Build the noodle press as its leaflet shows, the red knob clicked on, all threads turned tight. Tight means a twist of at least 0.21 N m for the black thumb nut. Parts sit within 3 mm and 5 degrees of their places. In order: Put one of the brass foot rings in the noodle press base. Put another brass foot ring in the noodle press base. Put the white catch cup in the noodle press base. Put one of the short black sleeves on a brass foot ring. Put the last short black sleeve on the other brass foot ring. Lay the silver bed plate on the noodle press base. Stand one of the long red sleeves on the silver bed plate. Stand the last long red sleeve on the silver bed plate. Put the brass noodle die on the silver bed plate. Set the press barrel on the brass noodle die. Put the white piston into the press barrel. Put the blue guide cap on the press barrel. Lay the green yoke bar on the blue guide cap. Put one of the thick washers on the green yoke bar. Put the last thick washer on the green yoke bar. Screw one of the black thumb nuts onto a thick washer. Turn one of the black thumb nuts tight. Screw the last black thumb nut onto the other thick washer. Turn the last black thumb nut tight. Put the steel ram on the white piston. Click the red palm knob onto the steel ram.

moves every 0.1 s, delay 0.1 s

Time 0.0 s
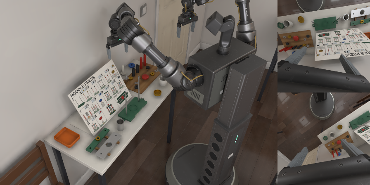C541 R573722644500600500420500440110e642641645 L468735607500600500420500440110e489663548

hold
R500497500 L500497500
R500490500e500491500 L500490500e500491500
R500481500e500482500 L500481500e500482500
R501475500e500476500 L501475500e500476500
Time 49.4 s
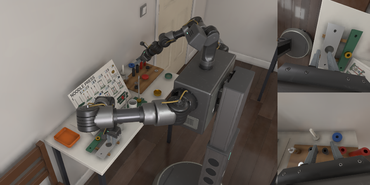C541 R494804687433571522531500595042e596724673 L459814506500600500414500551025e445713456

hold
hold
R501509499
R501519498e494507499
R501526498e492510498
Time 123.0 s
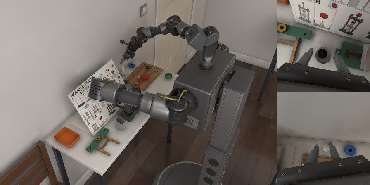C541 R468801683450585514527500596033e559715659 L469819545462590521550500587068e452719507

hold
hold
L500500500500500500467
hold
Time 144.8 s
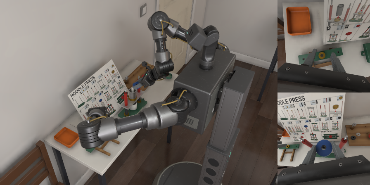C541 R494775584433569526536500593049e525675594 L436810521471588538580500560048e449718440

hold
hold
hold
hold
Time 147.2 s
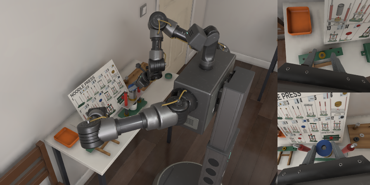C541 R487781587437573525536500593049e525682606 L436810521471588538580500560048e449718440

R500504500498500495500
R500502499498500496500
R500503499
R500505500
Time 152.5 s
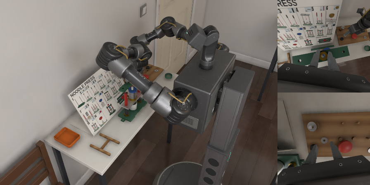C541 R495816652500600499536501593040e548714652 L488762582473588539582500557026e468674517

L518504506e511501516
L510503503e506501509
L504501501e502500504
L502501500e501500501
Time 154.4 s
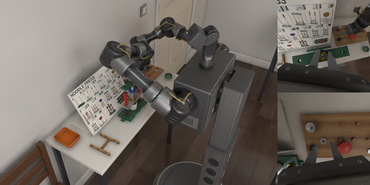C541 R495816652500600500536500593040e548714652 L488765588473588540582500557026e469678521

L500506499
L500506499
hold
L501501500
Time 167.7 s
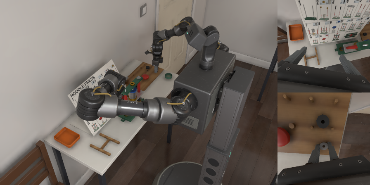C541 R534826688500600500527500596026e582722670 L454769533473587540582500557110e450689452

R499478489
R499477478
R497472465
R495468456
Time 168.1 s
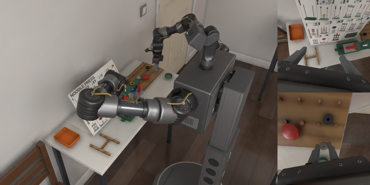C541 R534818683500600500527500596027e585718671 L454769533473587540582500557110e450689452

R493465451
R493465449e494478497
R491466448
R490467448
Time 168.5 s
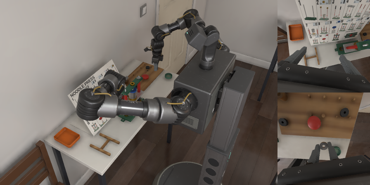C541 R531804664499600501527499596026e586710671 L454768533473587540582500557110e450689452

R489468448
R488469448e474474487
R486470448e470467483
R485470447
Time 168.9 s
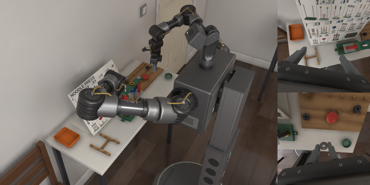C541 R526792643499600501527500596026e579701668 L454769533473587540582500557110e450689452

R484471446
R482473446e463474473
R479474447e463467468
R478476447e463471465
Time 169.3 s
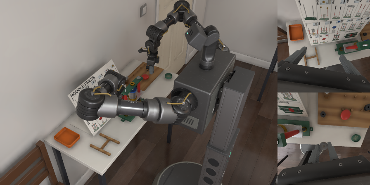C541 R519779620500600501527499596026e562687656 L454768533472587540582500557110e450689452

R476477446e463479464
R474480447e464485464
R470482449e464487461
R468485450e465490458
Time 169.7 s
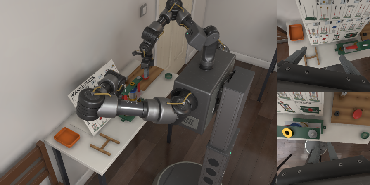C541 R510772602500600501527499596025e551680645 L454768532472587540582500557110e450689452

R466488451e466494456
R464491452e468497454
R462494454e469500453
R462498457e471503453
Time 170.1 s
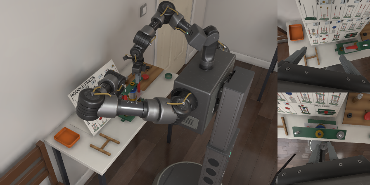C541 R496767583500600500527500596025e538678627 L454769533472587540582500557110e450689452

R468501466e478505461
R476503476e485505471
R484504487
R491503493
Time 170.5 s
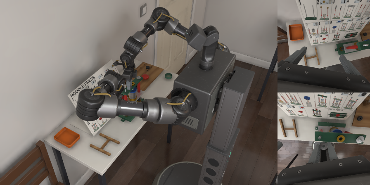C541 R484768570500600500527500596025e527679609 L454769532473587540582500557110e450689452

hold
hold
R500500500
hold
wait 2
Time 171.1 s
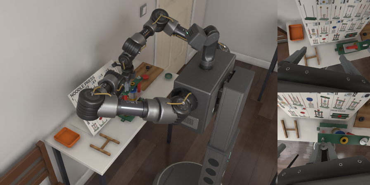C541 R483768569500600500527500596025e527680608 L454769533473587540582500557110e450689452

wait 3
R495501502
R491502503
R490502503
R493502502
R496503501
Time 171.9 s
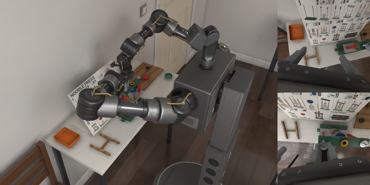C541 R480769570500600500527500596025e526681607 L454769533473587540582500557110e450689452

R499505501
R500506500
R501506500
R500504500
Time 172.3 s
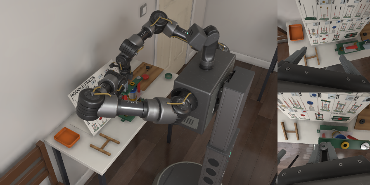C541 R479771570500600500527500596025e525682607 L454768533473587540582500557110e450689452

hold
R500500500
hold
hold
R500503500
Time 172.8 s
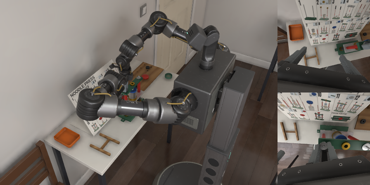C541 R479772570500600500527500596025e525683607 L454769533473587540582500557110e450689452

R500506500
R500508500
R501507500500499500515
R501505500
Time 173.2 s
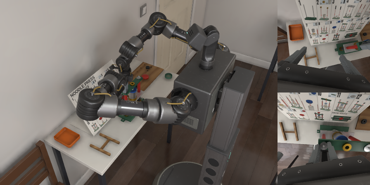C541 R479774570500600500527500596025e525684607 L454769533473587540582500557110e450689452

hold
hold
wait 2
R500491501
R500483503500499500500
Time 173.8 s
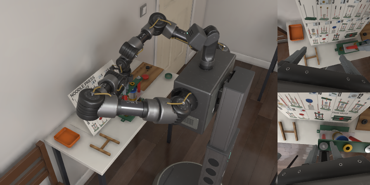C541 R479775570500600500526500597040e524685607 L454769533473587540582500557110e450689452

R499478513500496500500
R498480525500493500512
R498486541499488500500
R499494551499485500500
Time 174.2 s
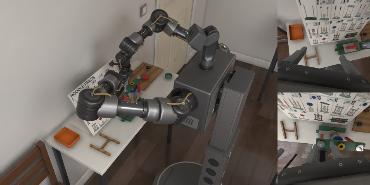C541 R479767576500600500520500598040e529679612 L454768532473587540582500557110e450689452

R501504555500482500500
R503511553500481500500
R505518549500480500500
R507522545500480500500
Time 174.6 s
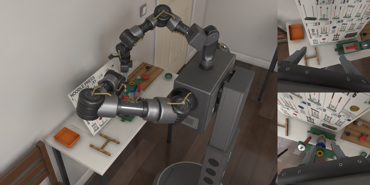C541 R479768595500600499498501600052e533679620 L454769533473587540582500557110e450689452

R508525540501480500500e509508520
R509527538501481500500e508510519
R510530535500481500500
R511532533500481501500e508521524
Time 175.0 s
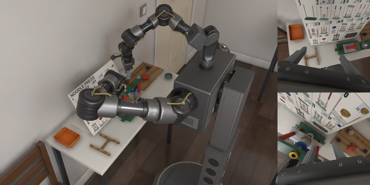C541 R482779613501600500468500595052e537684631 L454768533473587540582500557110e450689452

R512535531500480501500e509524524
R514537530500480500500e509531525
R515540529500480500500e510535525
R516542528500481500500e511536524
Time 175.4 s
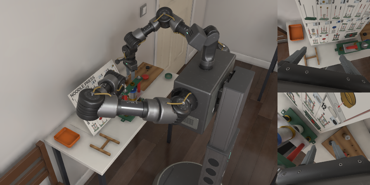C541 R486792624500600499447501584052e539692638 L454769533473587540582500557110e450689452

R517544527501481500500e512536522
R517543525501483500500e512535519
R514535520500488500500
R510525514500492500500
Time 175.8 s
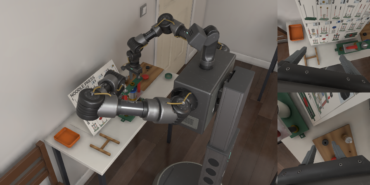C541 R493808635501600500427501568052e544706647 L454769533473587540582500557110e450689452

R505513507
hold
hold
hold
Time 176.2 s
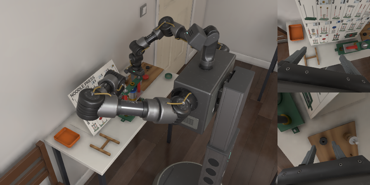C541 R496815639501600500422501563052e545711649 L454768533473587540582500557110e450689452

hold
R500507499
R500515498
R500521498500499501500
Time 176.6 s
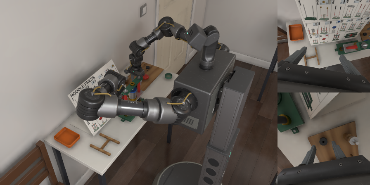C541 R496817638501600500422501563052e545711649 L454768533472587540582500557110e450689452

R500522499
R500518500
R501514500
R500507500
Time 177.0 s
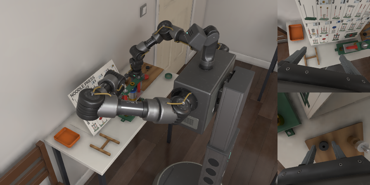C541 R495825638500600500422500562052e544718648 L454769533473587540582500557110e450689452

hold
hold
R501500500500500500466
hold
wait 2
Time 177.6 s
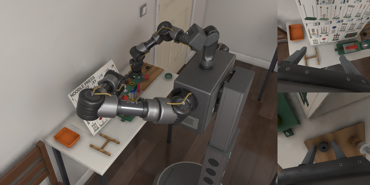C541 R496826638500600500422500562045e544719648 L454769533473587540582500557110e450689452

hold
hold
hold
hold
R500488500
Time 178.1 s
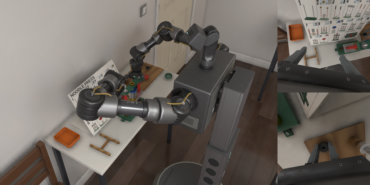C541 R496826638500600500422500562029e544719648 L454769533473587540582500557110e450689452

R500475499500498500500
R500460496500494500500
R501451490500490499500
R502444486500486499500
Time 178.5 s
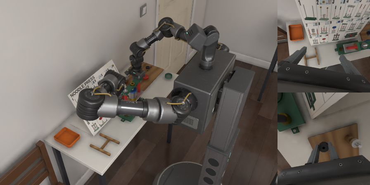C541 R496815637499600500419500558029e545712649 L454769533473587540582500557110e450689452

R503443482500482499500
R504445479500480500500
R504447476500480500500
R505450472500480499500e503459487
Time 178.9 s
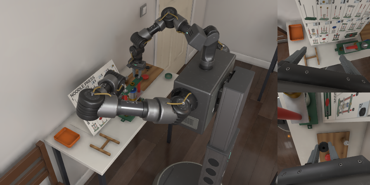C541 R497790629499600500406499534029e549692648 L454769533473587540582500557110e450689452

R504453467500479499500e501461484
R504457461500480499500e499465481
R503462459499482500500e498471481
R503472466499486500500
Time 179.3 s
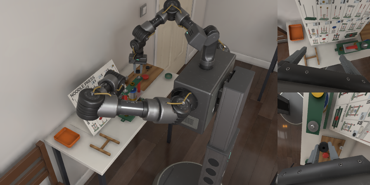C541 R498775616500600501401500510029e549680643 L454769533473587540582500557110e450689452

R502481474500491499500
R501489483500495499500
R501495489500497500500
R500498494
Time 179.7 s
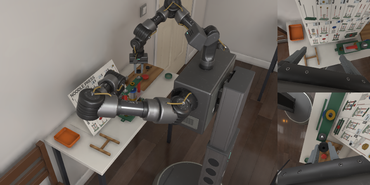C541 R499768607500600501400500498029e548674637 L454768533473587540582500557110e450689452

hold
hold
hold
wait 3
R500501495
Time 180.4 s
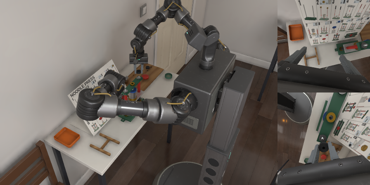C541 R499768606500600500400500498029e547673636 L454769533473587540582500557110e450689452

R501503490
R501503489
R500503492
R500503495
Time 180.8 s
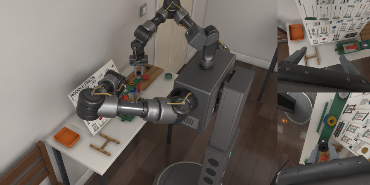C541 R499769602500600501400500498029e546674635 L454769532473587540582500557110e450689452

R500505498
R500507500
R500507500
R500504500
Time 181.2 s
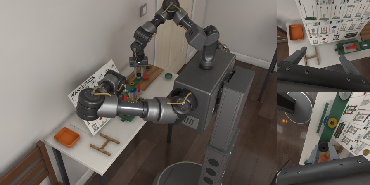C541 R499771602500600500400500498029e545675635 L454769533473587540582500557110e450689452

hold
hold
R500502500
R500504500499503500500
R500504500499521500500
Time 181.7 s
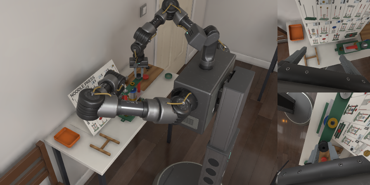C541 R499772602500600500400500498029e545676635 L454768533473587540582500557110e450689452

R500501500500542500500
R500501500500554500500
R500501500500557500500e499507504
R499501500500557500500
